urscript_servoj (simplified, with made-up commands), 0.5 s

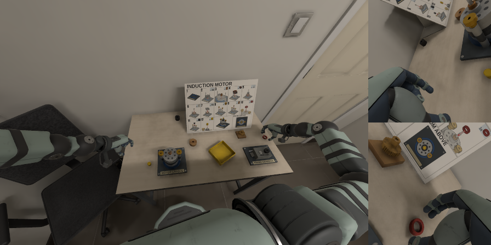R joints 147 106 35 74 55 -4 -119, 378 -612 25, -1 1 -100, 100 0 -1, 42, tips 12 12 104, 20 66 106, 5 67 106, -8 34 56. L joints 139 24 6 120 -11 1 -62, 463 163 111, 0 1 -100, -67 74 1, 26, tips 13 -13 104, 13 -66 105, 5 -36 62, -8 -34 55. Torso joints 720. Base. Head -16 51. Camera 126 -23 648, 61 -18 -78, -28 -96 0
right: servoj([2.5659, 1.8573, 0.6085, 1.2831, 0.9537, -0.0719, -2.0719])
right: rq_move(122)
right: set_thumb([0.012, 0.012, 0.104])
right: set_index([0.020, 0.066, 0.106])
right: set_middle([0.005, 0.067, 0.106])
right: set_ring([-0.008, 0.034, 0.056])
left: servoj([2.4185, 0.4129, 0.0975, 2.1025, -0.1878, 0.0178, -1.0737])
left: rq_move(173)
left: set_thumb([0.013, -0.013, 0.104])
left: set_index([0.013, -0.066, 0.105])
left: set_middle([0.005, -0.036, 0.062])
left: set_ring([-0.008, -0.034, 0.055])
set_torso([0.720])
set_base([0.000, 0.000, 0.0000])
set_head([-0.2821, 0.8849])

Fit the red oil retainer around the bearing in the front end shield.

right: servoj([2.5928, 1.8496, 0.5099, 1.2587, 0.8832, -0.0990, -2.0687])
right: set_thumb([0.013, 0.012, 0.105])
right: set_ring([-0.008, 0.034, 0.055])
left: servoj([2.4184, 0.4111, 0.0992, 2.1014, -0.1868, 0.0176, -1.0714])
left: rq_move(174)
set_base([0.000, 0.000, -0.0001])
